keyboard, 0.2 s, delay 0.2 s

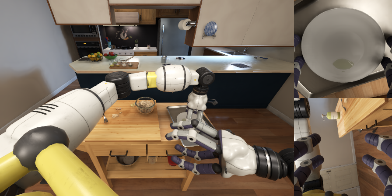R 120 405 286, -85 29 44, 26 96 -12, 102, tips 30 -64 235, 29 63 235, -29 63 235, -29 -64 234. L 318 571 586, 0 100 0, -33 0 -94, 202, tips 29 115 235, 29 -113 236, -29 -113 235, -29 114 235. Camera 598, 0 54 84, 100 0 0

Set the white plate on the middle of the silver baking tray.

L> r4
